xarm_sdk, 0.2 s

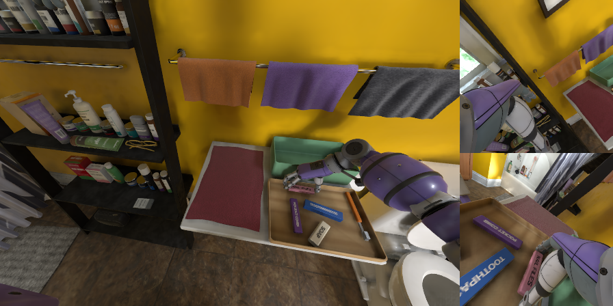R 544 -209 19, 0 0 -100, 4 100 0, 96, tips 15 -12 123, 24 104 125, 6 106 126, -10 40 66. L 390 322 538, 0 0 -100, -100 0 0, 96, tips 15 12 123, 21 -106 124, 4 -106 125, -13 -107 122. Base. Head 9 45. Camera 174 13 534, 70 11 -70, 16 -99 0
right.set_servo_cartesian([544.3, -208.5, 19.3, 179.8, 0.1, 177.8])
right.set_gripper_position(850)
right.move_thumb(15.1, -12.0, 122.9)
right.move_index(23.7, 104.5, 124.8)
right.move_middle(6.3, 106.2, 125.5)
right.move_ring(-9.9, 40.1, 66.0)
left.set_servo_cartesian([390.0, 321.6, 538.4, -180.0, 0.0, -90.0])
left.set_gripper_position(850)
left.move_thumb(15.0, 12.0, 123.1)
left.move_index(21.1, -105.6, 124.2)
left.move_middle(4.0, -106.2, 125.3)
left.move_ring(-12.6, -106.9, 121.5)
base.move(0.0, 0.0, 0.0)
head.move(9.2, 44.6)

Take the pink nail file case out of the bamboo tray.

right.set_servo_cartesian([544.3, -208.7, 19.2, 179.9, 0.1, 177.8])
right.set_gripper_position(711)
right.move_thumb(15.1, -2.3, 124.8)
right.move_index(23.7, 101.9, 125.4)
right.move_middle(6.3, 101.7, 125.5)
right.move_ring(-10.3, 40.3, 66.2)
left.set_servo_cartesian([390.1, 321.5, 538.4, -180.0, 0.0, -90.0])
base.move(0.0, -0.1, 0.0)
head.move(9.3, 44.6)
